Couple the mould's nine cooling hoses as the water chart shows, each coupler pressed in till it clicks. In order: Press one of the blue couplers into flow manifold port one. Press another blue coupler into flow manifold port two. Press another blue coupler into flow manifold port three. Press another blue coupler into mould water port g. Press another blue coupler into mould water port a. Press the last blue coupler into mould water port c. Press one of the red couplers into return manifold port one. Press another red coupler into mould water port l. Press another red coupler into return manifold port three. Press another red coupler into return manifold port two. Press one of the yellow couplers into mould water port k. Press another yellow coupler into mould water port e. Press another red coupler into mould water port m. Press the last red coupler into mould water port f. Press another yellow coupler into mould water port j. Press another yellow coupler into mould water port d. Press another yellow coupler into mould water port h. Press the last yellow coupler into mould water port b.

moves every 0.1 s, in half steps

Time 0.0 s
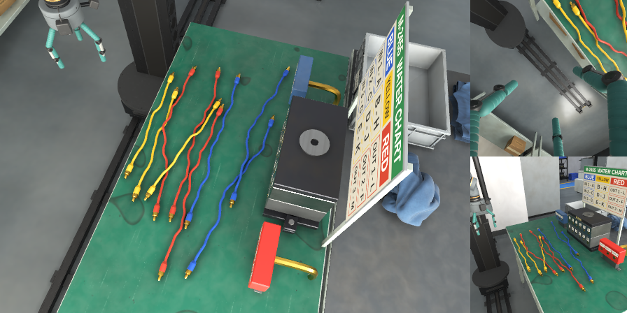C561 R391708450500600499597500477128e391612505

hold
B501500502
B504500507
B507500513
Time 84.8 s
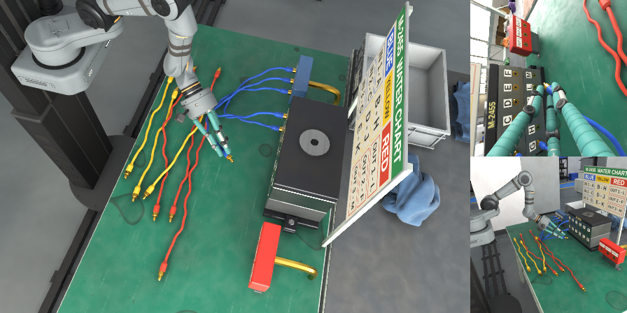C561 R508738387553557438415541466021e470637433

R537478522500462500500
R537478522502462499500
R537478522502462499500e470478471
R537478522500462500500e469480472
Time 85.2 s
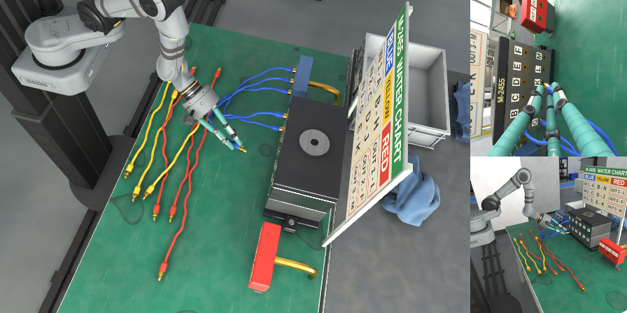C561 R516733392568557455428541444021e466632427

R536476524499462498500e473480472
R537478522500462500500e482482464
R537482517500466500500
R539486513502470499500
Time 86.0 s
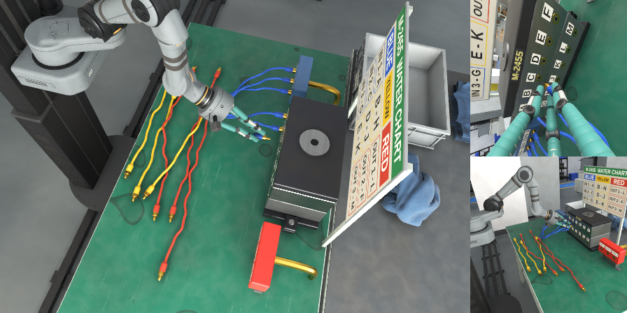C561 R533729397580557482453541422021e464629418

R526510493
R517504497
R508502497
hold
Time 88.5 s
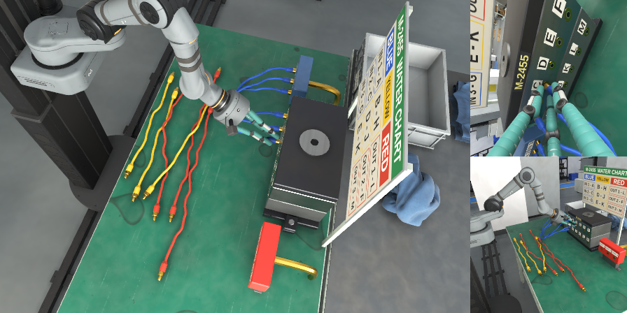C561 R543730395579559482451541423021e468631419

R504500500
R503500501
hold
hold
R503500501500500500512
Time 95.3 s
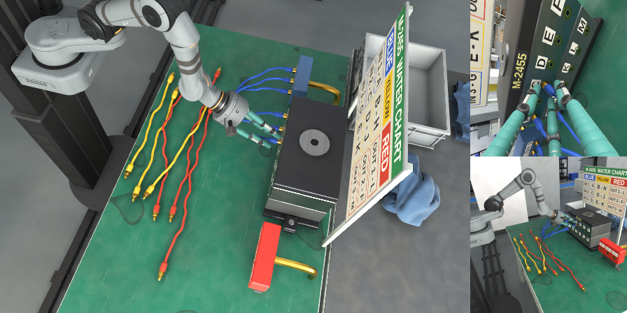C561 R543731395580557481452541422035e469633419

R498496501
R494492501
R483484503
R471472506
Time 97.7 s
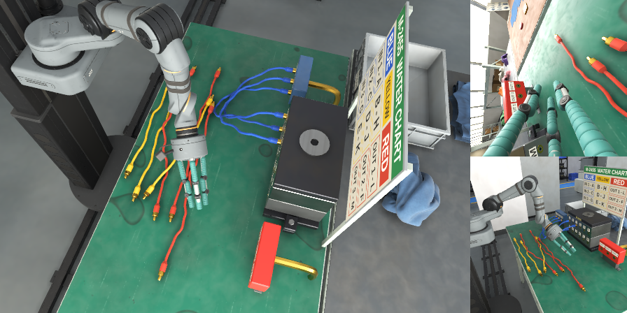C561 R487742340516557419410541511032e466643409

R451532434500538500500
R450532435500538500500
R452530438500536500500
R458528444500534500500
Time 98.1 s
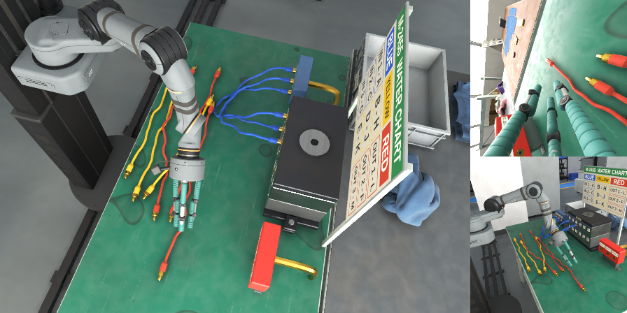C561 R476749326492557418417541537032e468652401

R465524456500526500500
R476518470500518500500
R488508484500510500500
R496502493
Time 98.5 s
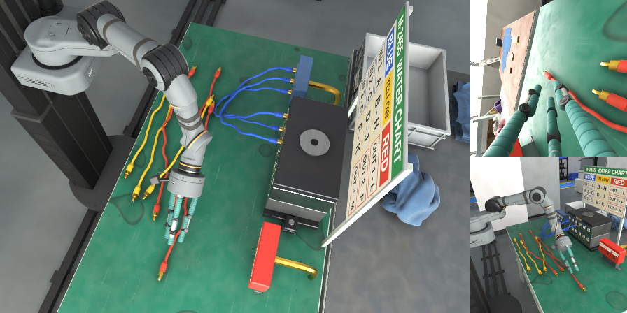C561 R471753319479557420423541549032e468657395

hold
hold
R499502494
R496504486
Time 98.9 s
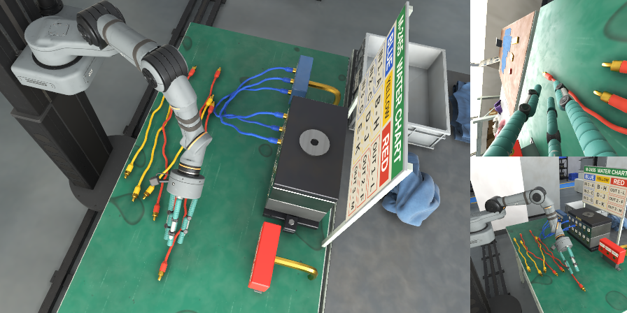C561 R470753318479557420423541549032e468658395

R490508473
R487510461
R484512451
R483514450
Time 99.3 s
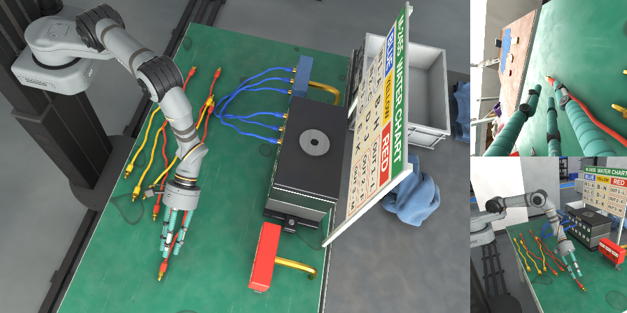C561 R467756309479557420423541549032e466661389

R485516453
R487520461
R492522472
R496524482
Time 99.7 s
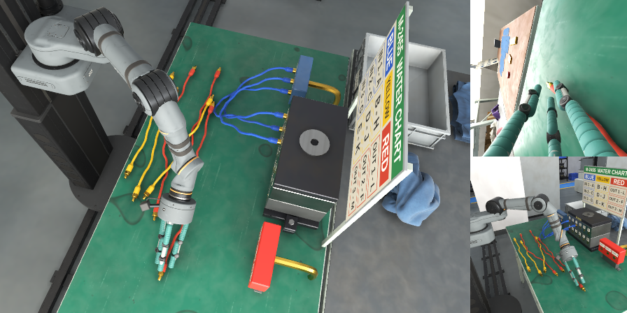C561 R465760301479557420423541549032e463666382

R499522491
R498520497
R500514500
R500510500501500497500
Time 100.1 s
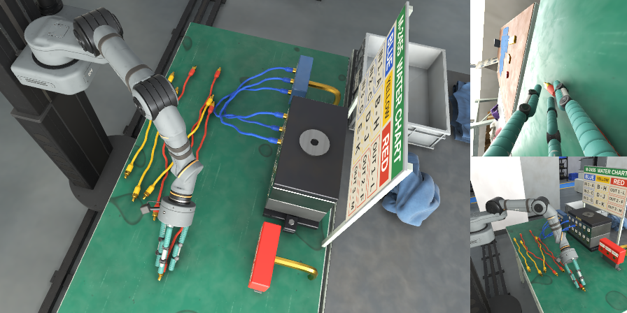C561 R465763301479556420423541549032e463669381

hold
R500510500502500499490
R502510499502500499490
R500510500502500499490
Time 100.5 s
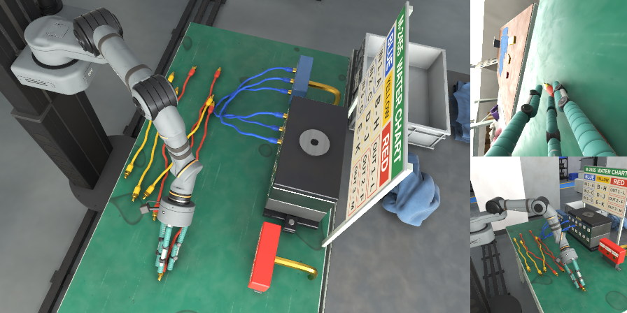C561 R464763301479556420423541549027e463669381

R503508498502500499482
hold
hold
hold
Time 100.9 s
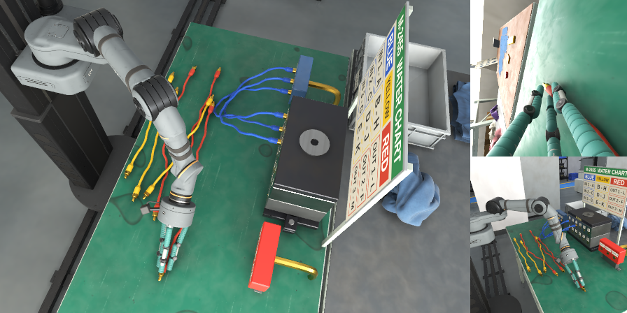C561 R464763301479557420423541549021e463670381

hold
hold
hold
R500498500
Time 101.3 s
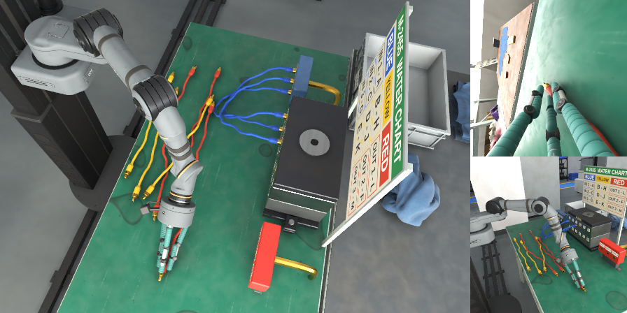C561 R464763301479557420423541549021e463670381

R502486499502498499500
R503464493500496500500e491468508
R504446488500492500500
R512440474500484500500
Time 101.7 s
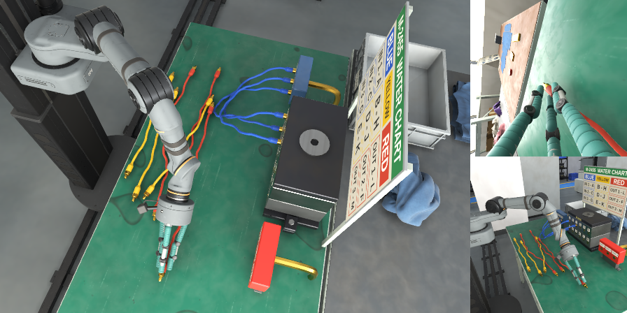C561 R466755299484557420421541545021e461663382

R515448460500476500500
R521464447500470500500
R524478440499466498500
R526488439499462498500
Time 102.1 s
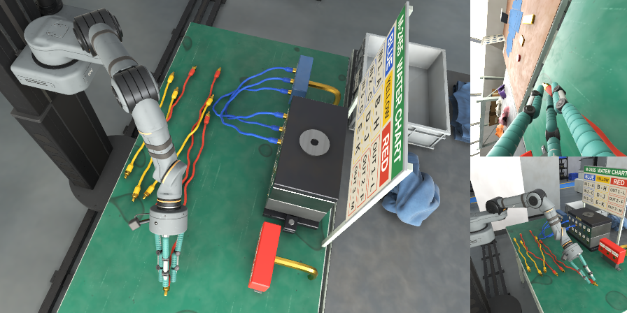C561 R470748288502557418413541527021e454656377

R527494438500460500500
R527496438500460500500
R527496438501458497500
R527496441501458497500
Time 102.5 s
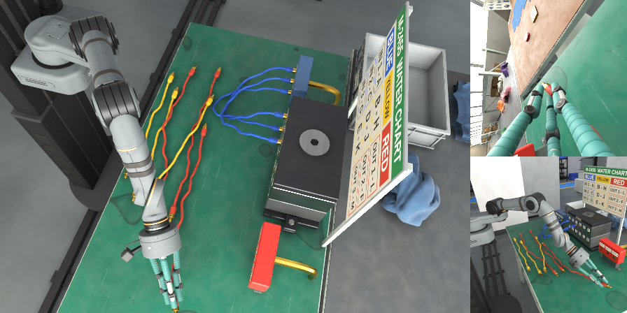C561 R476747274525557422409541501021e445658367

R525496446502460499500
R529494470500460500500
R533492503499460498500
R540492546501460497500
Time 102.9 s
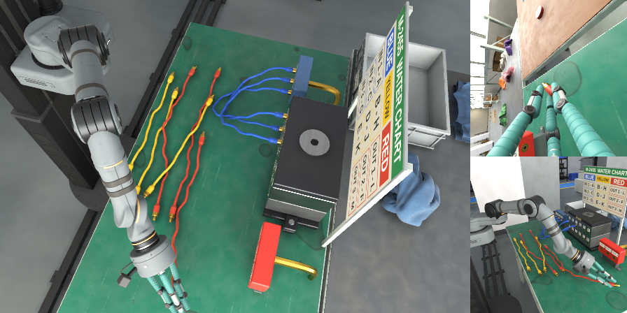C561 R482745271546557432412541475021e436658356

R546490577501460497500
R551490596502460499500
R552488602502460499500
R550488603502460499500
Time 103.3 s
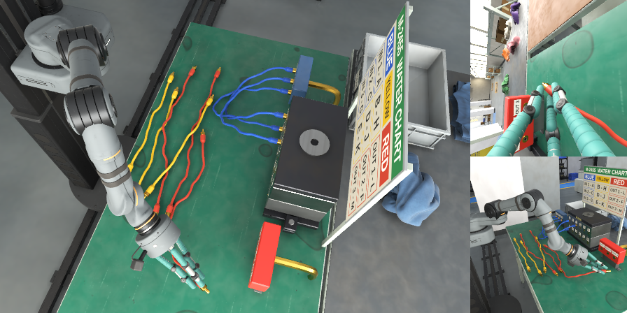C561 R492743291563557447423541452021e435651357

R551490605502458499500
R553490606502458499500
R551490605502460499500
R550490599502462499500
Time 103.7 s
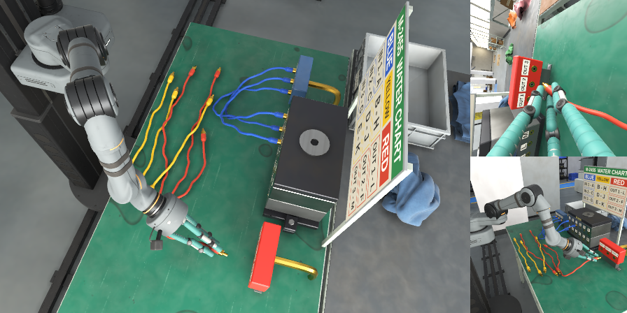C561 R502740312575557467439541432021e437645359

R552494590502466499500
R552500564502474499500
R552506541500482500500
R546510513500490500500
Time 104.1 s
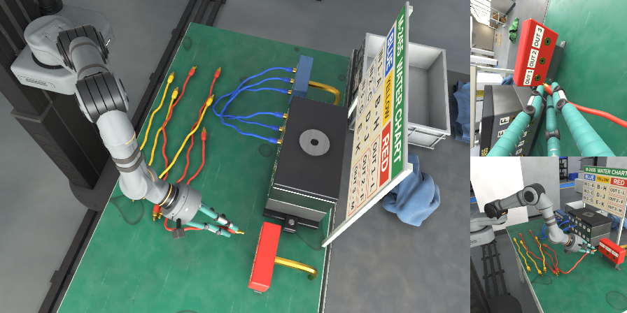C561 R513741324580558481452541423021e441645362

R540512501
R529510494
R518506496
R509502499
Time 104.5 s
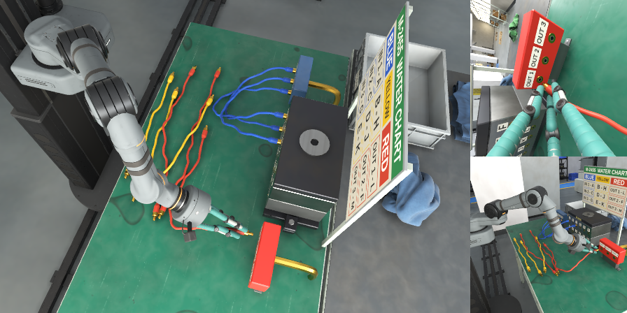C561 R519743324580557482452541422021e445649362

R502500499
hold
hold
R503500498500502500500
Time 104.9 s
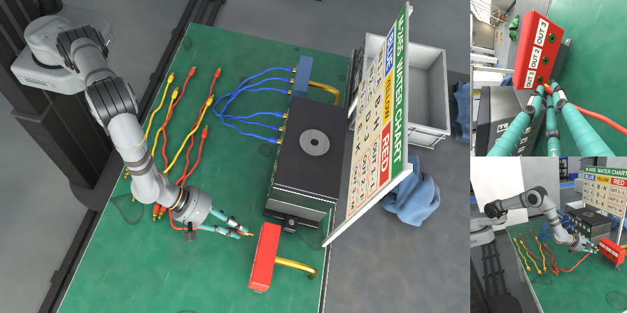C561 R519743323580557481452541422021e445649362

R510500496
R514498496500502500500
R516498495500504500500
R516498495
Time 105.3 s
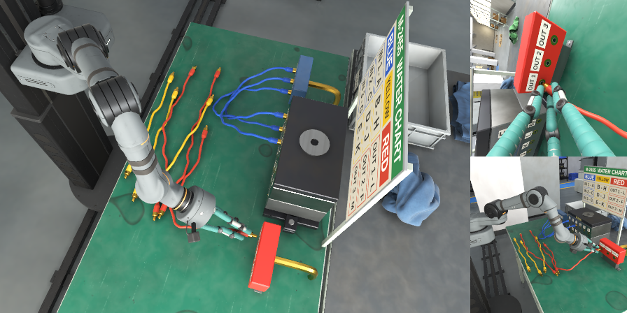C561 R522742322579557480451541424021e447650363

R515500498
R511500498
R510498496
R508498497
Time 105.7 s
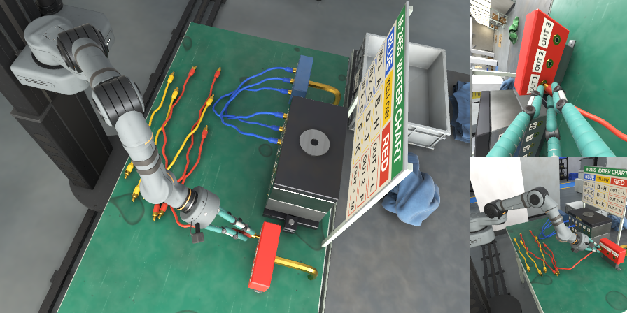C561 R524743322579558480450541424021e448651364

R508498497
hold
hold
R511498495500498500500
R517498494
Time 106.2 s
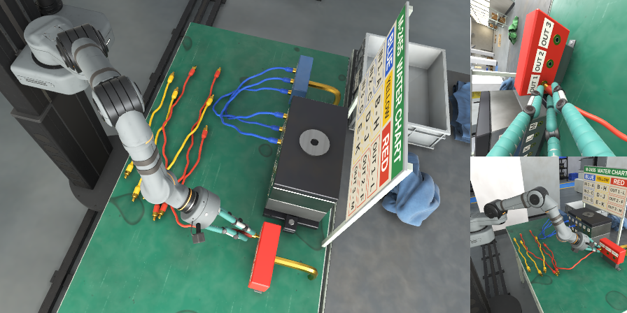C561 R524743322579558480450541424021e448651363

R524498492499498498500
R525496494498498497500
R526496493498498497500
R531496493
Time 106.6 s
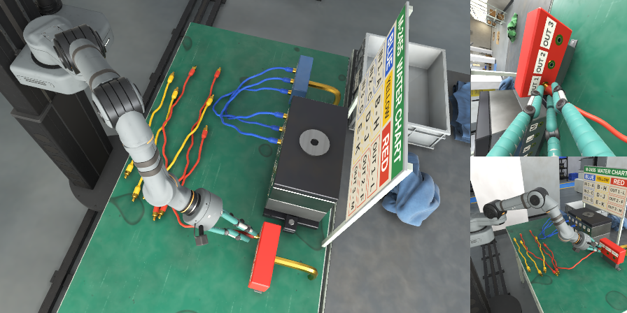C561 R526743321578559482451541423021e449652363

R532494494
hold
R526490496
R523490495
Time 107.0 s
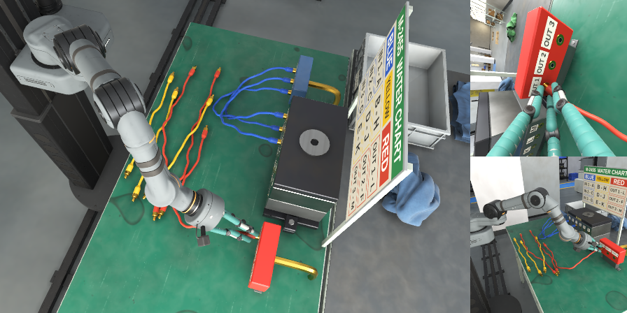C561 R527743321578560482451541423021e449652363

R517492497
R509494499
R501496502
R495498503
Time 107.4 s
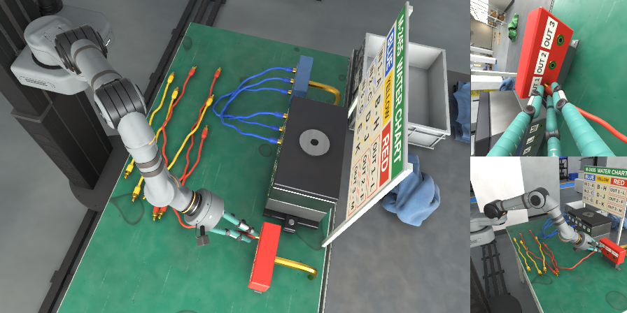C561 R527743321579558481452541423021e449652363

hold
R495498503
hold
hold
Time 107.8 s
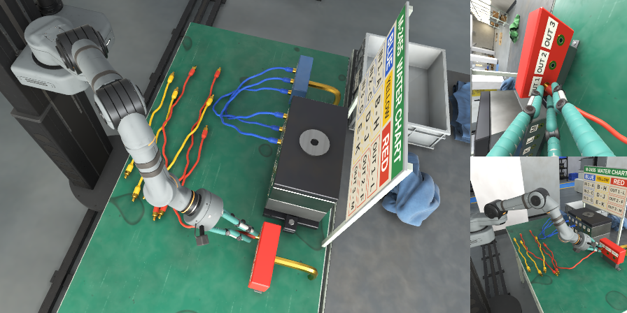C561 R527743321580557481452541423021e449652363

R494498501500498500515
hold
hold
hold
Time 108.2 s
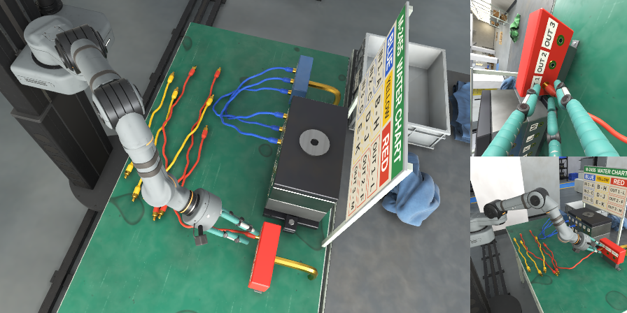C561 R526742321580557482453541422036e448652363

hold
hold
R497496502
R494492501
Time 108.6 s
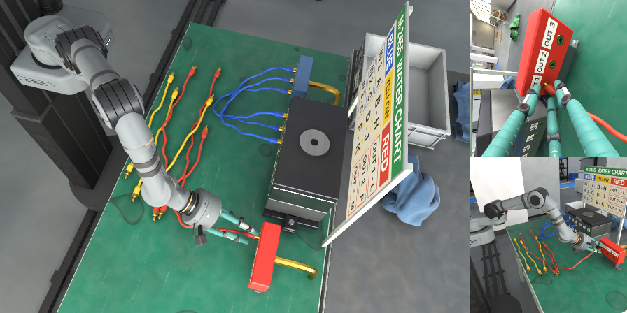C561 R525742321580557482453541422036e448652363

R486484504
R473472505
R460464511500498500500
R453462520500494500500
